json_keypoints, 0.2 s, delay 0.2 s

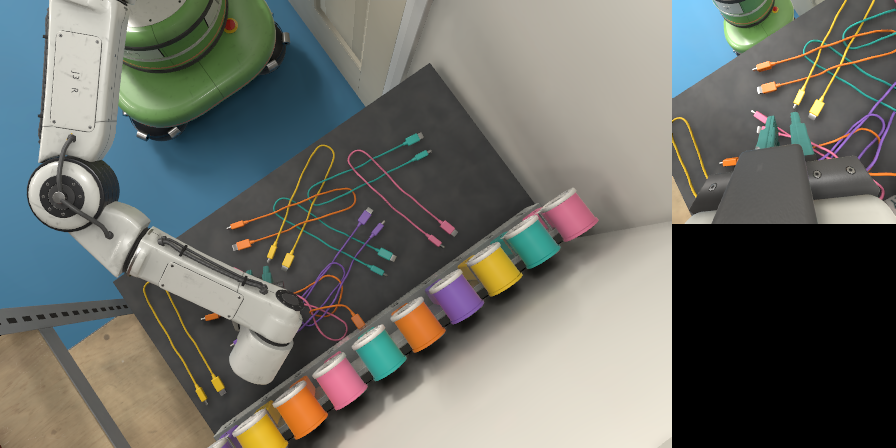R 792 -156 54, -48 19 -86, 37 93 0, 21. Base. Camera 877 -49 1124, -8 6 -100, 58 81 0
{"arm": {"points": [849.2, -179.1, 157.2, 784.4, -175.4, 54.3, 799.4, -137.5, 54.3]}, "base": [0.0, 0.0, 0.000]}

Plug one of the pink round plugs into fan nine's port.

{"arm": {"points": [836.9, -173.6, 155.1, 774.8, -190.0, 51.7, 777.5, -149.4, 51.6]}, "base": [-0.2, 0.0, 0.000]}
